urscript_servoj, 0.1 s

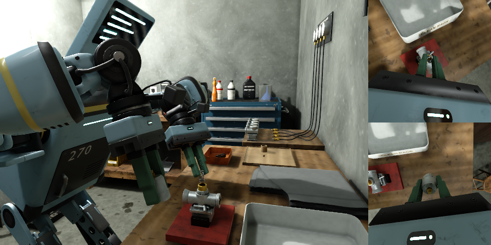R joints 132 56 -79 102 84 -97 -146, 566 -323 199, 32 -5 -94, 17 -98 12, 34. L joints 130 11 -89 97 -110 69 56, 553 -90 146, 47 -34 -81, -57 -82 1, 13. Torso joints 345. Base. Camera 760 -640 376, -40 90 -18, 91 40 -3
servoj([2.2976, 0.9690, -1.3860, 1.7765, 1.4616, -1.6860, -2.5501]) # right
rq_move(176) # right
servoj([2.2626, 0.1890, -1.5590, 1.6875, -1.9222, 1.2068, 0.9833]) # left
rq_move(224) # left
set_torso([0.345])
set_base([0.000, 0.000, 0.0000])

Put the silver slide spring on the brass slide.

rq_move(197) # right
servoj([2.2599, 0.1920, -1.5607, 1.6884, -1.9247, 1.2046, 0.9822]) # left
rq_move(235) # left
set_base([0.000, 0.000, 0.0001])
